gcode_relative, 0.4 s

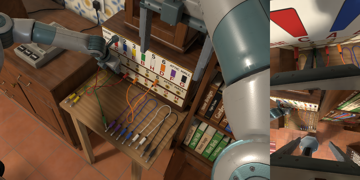R 527 -60 550, 0 0 -100, 6 -100 0, 128. L 737 321 72, 44 2 -90, 5 -100 0, 11. Base. Camera 184 -230 917, 48 37 -79, 64 -77 3

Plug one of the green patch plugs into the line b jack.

T1 G91 G1 X2.0 Y0.1 Z-0.8
T2 G91 G1 X-9.9 Y-0.1 Z-0.4 A0.3 B0.0 C0.1 S26.5
M100 (base) 0.8 0.0 -0.1
